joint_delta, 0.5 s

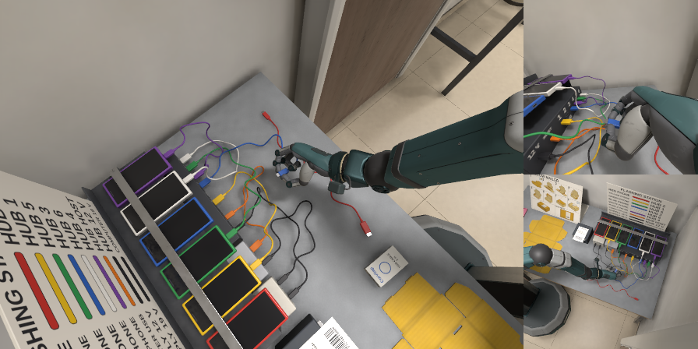R joints -29 72 88 -38 62, 643 368 100, 20 72 -67, 96 -27 0, 1, tips 15 36 105, 19 58 109, 7 45 63. Torso joints 815. Base. Camera 497 501 719, 27 -16 -95, -64 -77 -5

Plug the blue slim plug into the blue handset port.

R516600417484499499t502504498i500496498m500500499 B500500500
